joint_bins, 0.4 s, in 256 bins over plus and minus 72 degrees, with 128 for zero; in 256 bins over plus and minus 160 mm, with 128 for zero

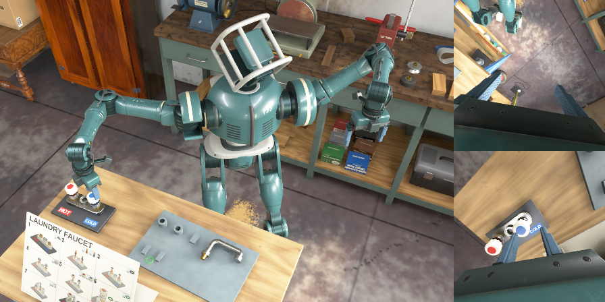R joints 83 115 -76 103 -85 97 -133, 224 -598 147, -1 0 -100, 85 52 0, 44. L joints 7 122 20 113 130 -100 30, 310 354 325, 0 0 -100, 0 100 0, 110. Torso joints 374. Base. Camera 1277 -284 1384, -68 12 -72, 17 98 -1

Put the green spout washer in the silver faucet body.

128 106 130 131 126 130 179 85 128 128 128 128 128 128 128 255 128 128 128 128
